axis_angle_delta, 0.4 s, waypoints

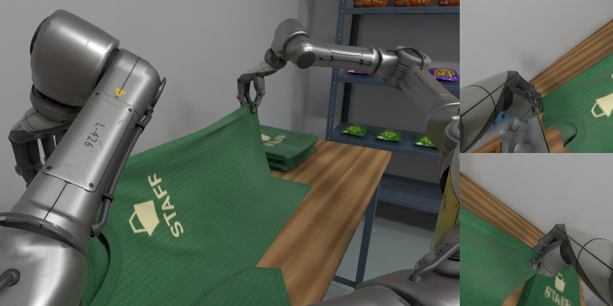R 644 -339 221, 0 0 -100, 100 0 0, 0, tips 18 44 133, 24 61 135, 6 61 135, -11 56 131. L 640 286 232, 0 0 -100, -100 0 0, 0, tips 19 -53 131, 27 -63 136, 6 -59 135, -11 -55 131. Base. Camera 164 565 475, 49 -80 -36, -85 -52 0

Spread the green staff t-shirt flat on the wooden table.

right position: 2.2 0.2 -3.0; rotation: -0.25 -0.97 0.06 0.2; gripper: 0.0; thumb: 0.1 1.2 -0.5; index: -0.1 -0.9 -0.3; middle: 0.0 -0.3 -0.1; ring: 0.0 0.0 0.0
left position: 3.6 -0.1 -3.0; rotation: 0.05 -0.91 0.42 0.3; thumb: 0.3 -2.7 -1.6; index: -0.6 2.4 -1.1; middle: 0.0 1.0 -0.5; ring: 0.0 0.0 0.0
base: 0.0 0.0 0.0
